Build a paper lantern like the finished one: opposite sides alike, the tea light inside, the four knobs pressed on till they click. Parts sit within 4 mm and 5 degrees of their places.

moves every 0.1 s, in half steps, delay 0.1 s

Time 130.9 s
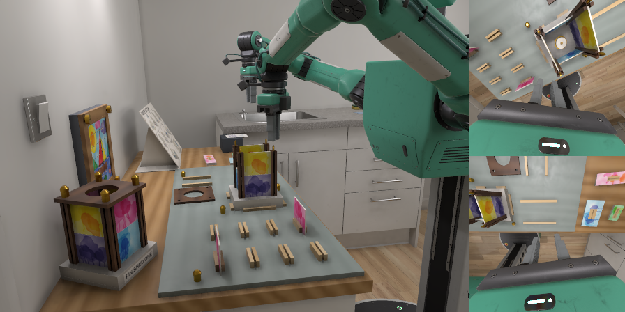C514 R511531575500600498469501595032e574500639 L523550486499600501557500582017e549467403

L544524397498556499500e524530401
L541534404498556499500e523536409
L538548416498556499500e518544420
L532566429498554499500e511552435
L524580447500552500500e500554456
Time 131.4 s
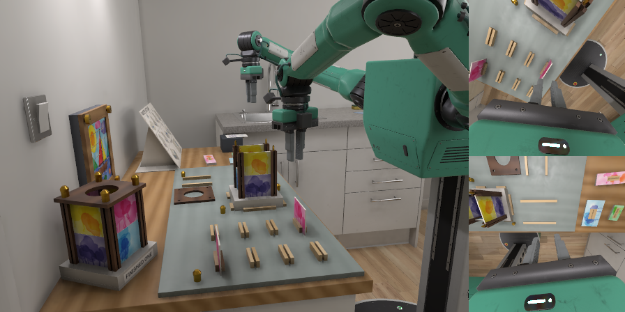C514 R511531575500600499469501595032e575500639 L534559461500600501590500543017e556475377

L514592469500546500500e485556480
L508582486500534500500
L504560495500518500500
L503532499499508502500
L503512499
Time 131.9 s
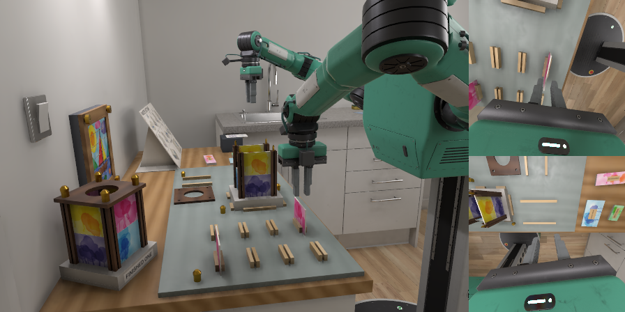C514 R511531575500600499469501595032e575501639 L536580455500600500599500513017e554488371

hold
hold
hold
L500516500
L500534500
L500538500
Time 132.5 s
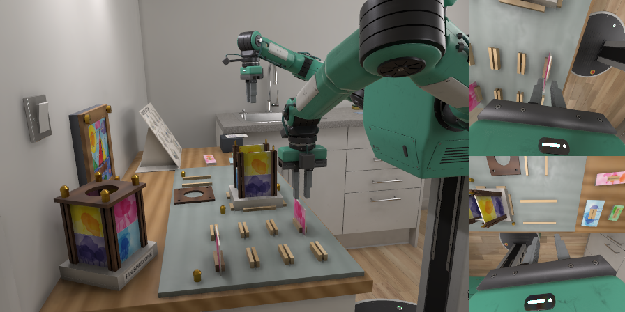C514 R511531575500600499469501595032e575501639 L536582455500600500599500512017e553490371

L501530498
L503516499e493508506
L503506499e497500503
hold
L503498499500500500483
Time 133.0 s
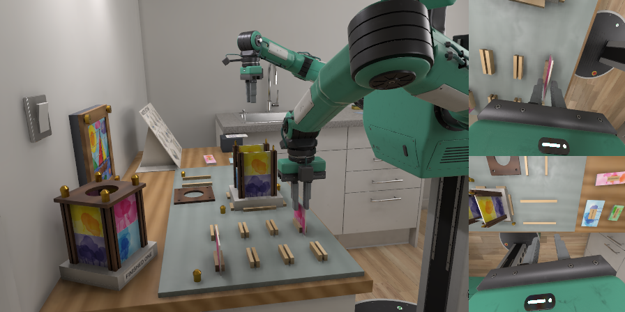C514 R511531575500600499469501595032e575500639 L535589456500600500599500512017e550494373

hold
hold
hold
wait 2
L502476496
L501448498
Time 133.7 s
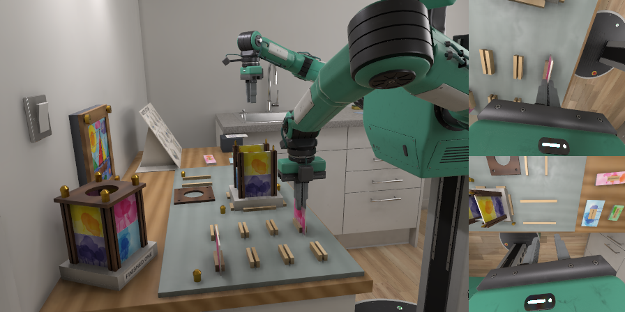C514 R511531575500600499469501595032e575500639 L536589456500600500599500512002e550493373

L500418500
L498398504502500501500e531450490
L492390512e528448497
L483392523504500500500e518454508
L470400537
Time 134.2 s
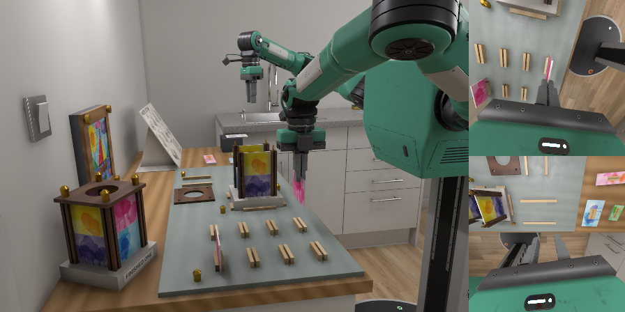C514 R511531575500600499469501595032e575501639 L535567457499600501599500512002e557483370

L458412549504500500500
L450428563
L441442572504500502500e469482569
L435458581504500502500e464488580
L435470583504500502500e461500583
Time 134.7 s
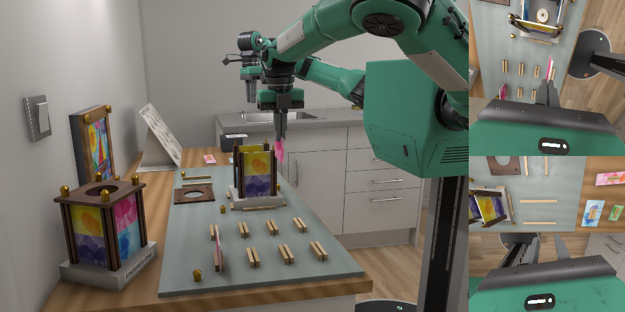C514 R511531575500600499469501595032e575500639 L522545472500600504599499512002e553475382

L432478584505500502500e459508587
L432482584e463512588
L435486581504500502500e466516590
L441490574504500502500e471518585
L456496555
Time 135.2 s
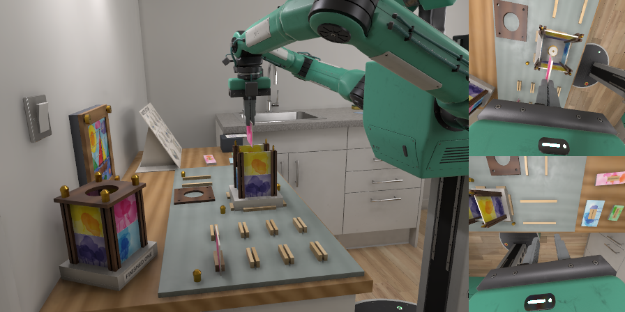C514 R511531575500600499469501595032e574501639 L504539495500600507599499512002e543476406

L473502532
L488502512
hold
L503498499502500501500
hold
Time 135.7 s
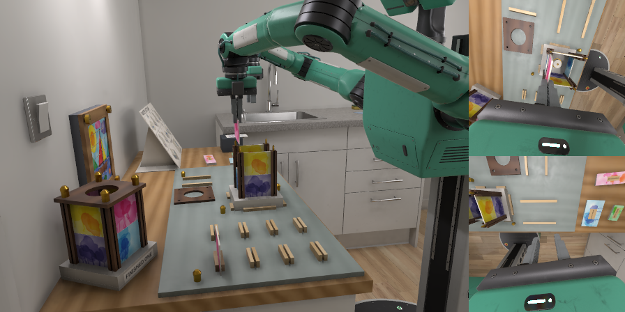C514 R511531575500600499469501595032e574500639 L497538503499600508599500512002e540478416

L503502499502500501505
L503514499
L505528498501498503500
L504530500
L503522499
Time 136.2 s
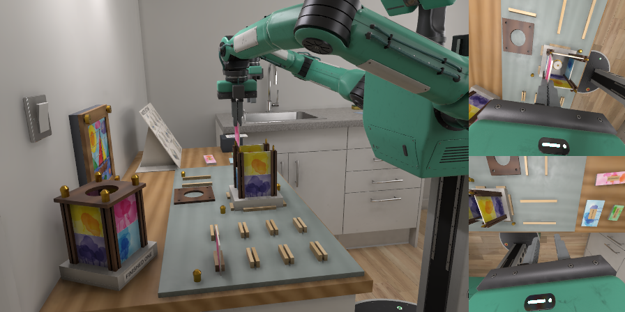C514 R511531575500600499469501595032e575500639 L497542504498600510599500513002e540480415

L503514497
L502510495e498502504
L502510496498500499500
L502514501494500499500
L502524505489500500500
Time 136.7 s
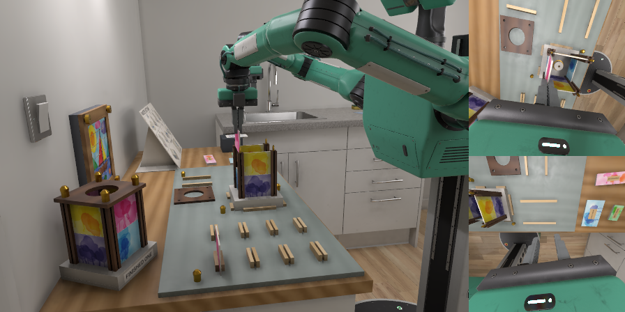C514 R511531575500600499469501595032e575500639 L497547504498600509599501513002e539481415

L501536507487500499500
L503550503492500499500
L502560501e488528517
L501550498
L503536497500500500500
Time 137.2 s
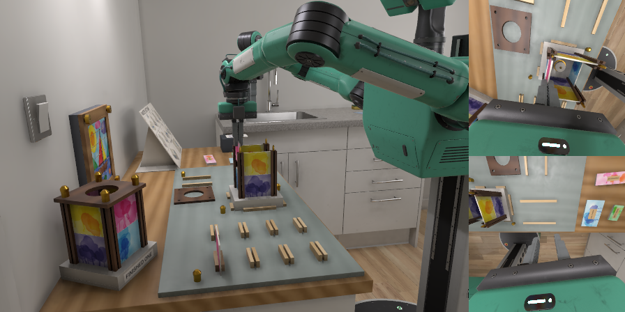C514 R511531575500600499469501595032e574500639 L497558505499600501599500513002e537486421

L505518498
L503504499
hold
hold
L503500499500500500515
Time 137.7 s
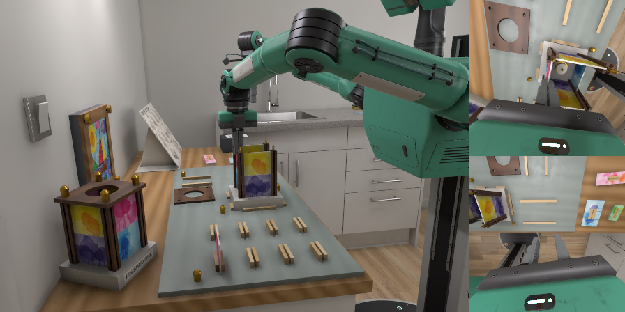C514 R511531575500600499469501595032e574500639 L497563505500600501599500513002e536488422

hold
hold
hold
L501492498
L501474498
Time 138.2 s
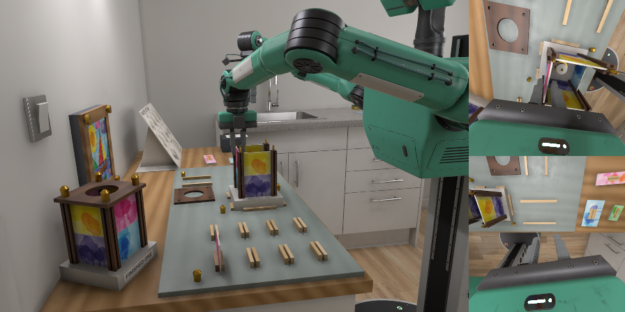C514 R511531575500600499469501595032e574501639 L497563505500600501599500513017e536488422

L502454495
L501446483e510476487
L498452464e511476474
L493472431e511486446
L489492403e511498422
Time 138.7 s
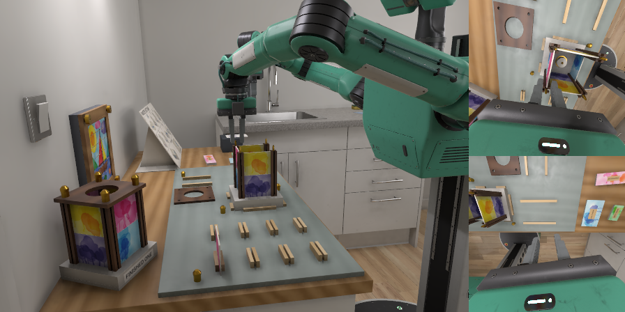C514 R511531575500600499469501595032e574500639 L496553502499600501599500513017e538483418

L486506389e512508414
L489514388e516512415
L490518390e519514419
L488520390e520518421
L487522391e522518427
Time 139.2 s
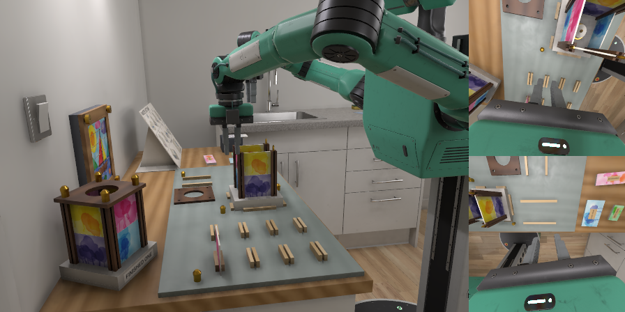C514 R511531575500600499469501595032e575500639 L492556471499600501599500513017e543484395

L487522391e525518430
L487522391e525522434
L489524392e529522436
L489528392e529524441
L489530392e527526444
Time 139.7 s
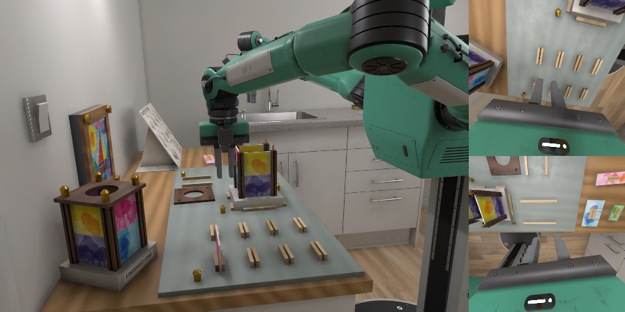C514 R511531575500600499469501595032e575501639 L488562441499600501599500513017e550489375

L488534394e525530450
L488540400e524530456
L490548423
L494554449
L498548475
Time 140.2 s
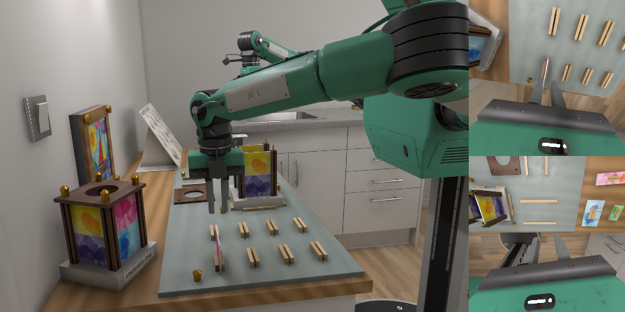C514 R511531575500600499469501595032e575501639 L485574417500600501599500513017e557496362

L501536492
L503518499
hold
hold
hold
L503516499498502499500
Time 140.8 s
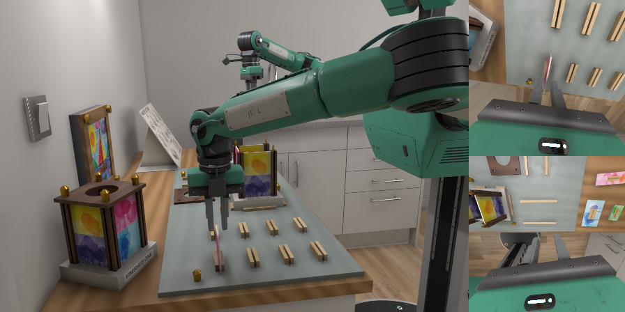C514 R511531575500600499469501595032e575501639 L484581415500600501599500513017e557501361

L501534498e486512511
L501538498
L500528500499500502500
L503516499
hold
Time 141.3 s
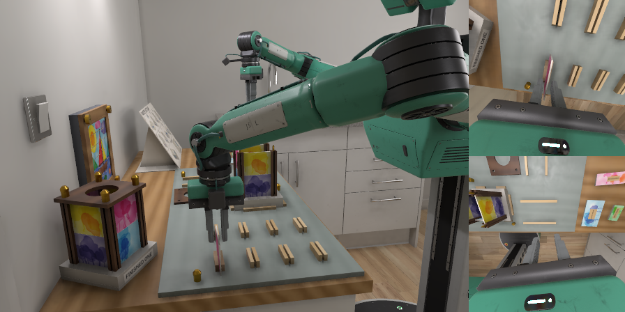C514 R511531575500600499469501595032e575500639 L484588415500600500599500512017e555503362

hold
L503498499500500500483
hold
hold
hold
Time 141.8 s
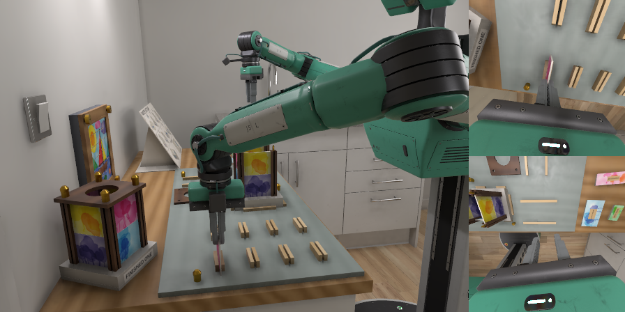C514 R511531575500600499469501595032e575500639 L484589415500600499599500512002e555504362

hold
hold
R490514489 L501476498
R474532475502502501517 L502454501
R457550463502504501500e457484474 L507438510
R446564454500504500500e447484467 L512434523502500501500
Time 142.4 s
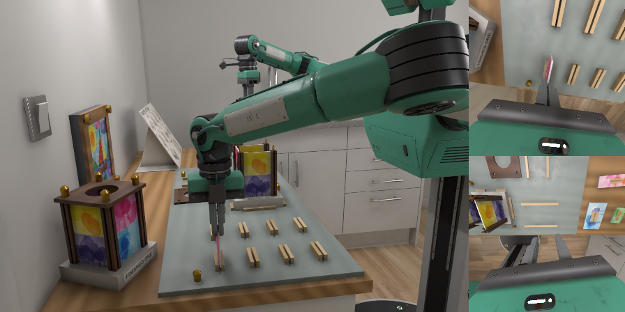C514 R507536572500600499470501595046e572500638 L484583415500600499599500512002e556502361

R440570449500506500500e438488461 L521432547
R440572449500506500500 L530438570503500499500
R439570451499506502500 L538444583503500499500e489464530
R439572451499506502500 L538448587e487464534
R440570449 L539452590502500501500e483468538
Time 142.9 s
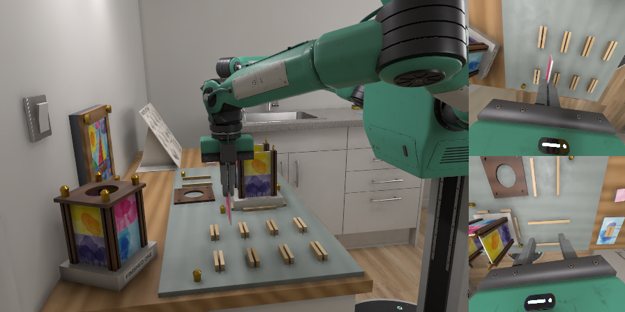C514 R490555559501600499475501597049e556498627 L491566432499600501599501512002e556493365

R440570449501504503500 L539456590504500500500e482472540
R438572448501506503500 L540456588
R440572449499506502500 L539458590
R440570449499506502500 L539458590502500501500e481472553
R439570451499506502500 L540458592e483472554
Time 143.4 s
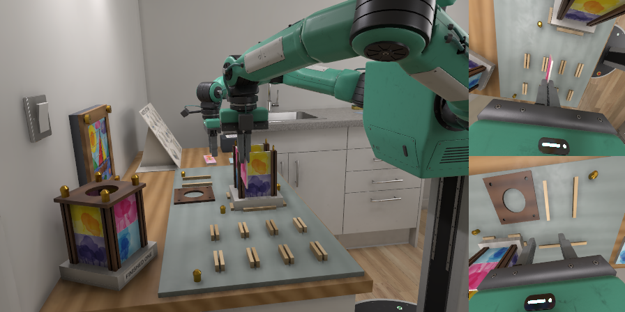C514 R475573546501600500479500598049e539502612 L500556454499600503599501512002e552484376

R444568453 L541458590504500500500e484474556
R451562458502504501500 L539458590e485474559
R464546468501504503500 L539458590e486476562
R478528481 L539458590502500501500e487476564
R491512491499502502500 L541460590504500502500e488478567
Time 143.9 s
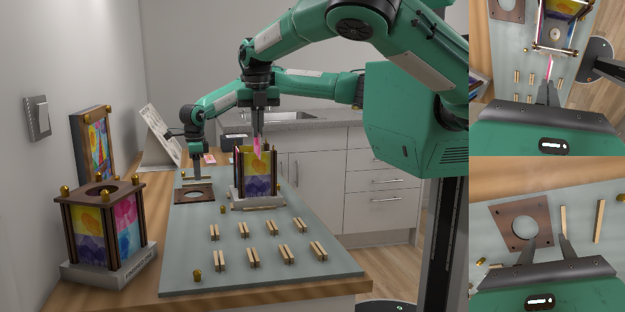C514 R460591534501600500484500599049e526510596 L511544481499600505599500512002e548475392

L541460590e491478568
R503498499 L539464585e491484568
L534472576503502499500e494486563
L526486555
L517502532
